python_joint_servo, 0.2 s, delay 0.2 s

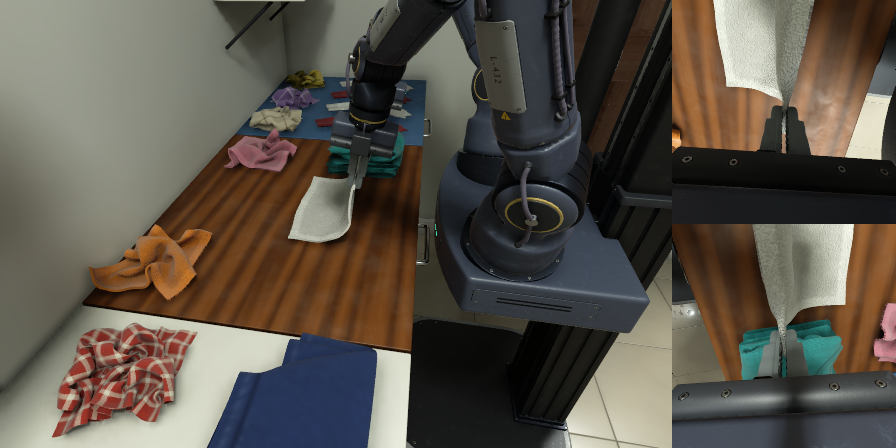R joints 47 37 83 131 -65 71 -17, 342 -154 948, 17 0 -99, 99 0 17, 4. L joints -14 22 24 125 -43 48 -22, 341 65 948, 17 0 -99, -99 0 -17, 4. Torso joints 502. Base. Camera 229 719 1349, 18 -78 -61, -98 -21 -3
right.servo_j([0.821, 0.647, 1.454, 2.279, -1.134, 1.232, -0.305])
right.gripper.move(0.004)
left.servo_j([-0.243, 0.378, 0.420, 2.184, -0.748, 0.838, -0.381])
left.gripper.move(0.004)
torso.move(0.502)
base.move(0.000, 0.000, 0.000)

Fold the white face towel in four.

right.servo_j([0.810, 0.680, 1.422, 2.347, -1.133, 1.222, -0.256])
right.gripper.move(0.003)
left.servo_j([-0.251, 0.409, 0.419, 2.248, -0.738, 0.798, -0.336])
left.gripper.move(0.000)
